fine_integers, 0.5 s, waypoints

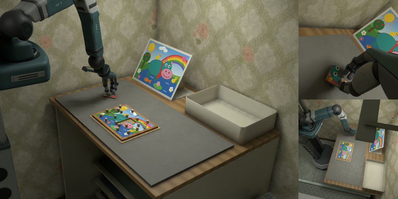R 522 263 47, 0 0 -100, 88 47 0, 17, tips 15 31 124, 21 64 125, 4 63 125. Camera -152 -1271 850, 46 77 -45, 86 -50 2
52163,26320,4696,16133,26940,-13,1743,1497,3086,12417,2143,6392,12515,395,6266,12547

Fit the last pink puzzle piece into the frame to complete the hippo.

52152,26258,3673,16167,26952,52,204,1509,3791,12423,2143,5576,12523,394,5138,12562
